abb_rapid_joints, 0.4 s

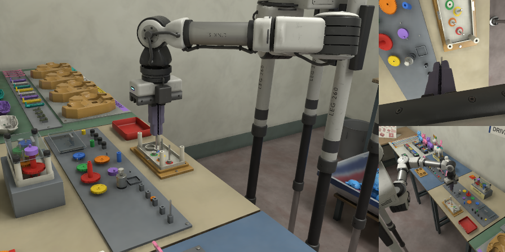R joints -68 100 88 115 81 88 43, 676 80 123, 1 1 -100, -100 0 -1, 2. Torso joints 618. Base. Camera 1036 792 457, -50 -78 -38, -85 53 3
MoveAbsJ [-68.4,100.1,88.1,115.3,80.6,87.5,43.3], vmax, fine, tool0;
g_MoveTo 2.3;
Set_torso [618.3];
Set_base [0.0,0.0,0.0];

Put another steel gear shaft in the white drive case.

MoveAbsJ [-61.9,99.6,90.6,123.6,82.6,84.4,28.9], vmax, fine, tool0;
g_MoveTo 0.0;
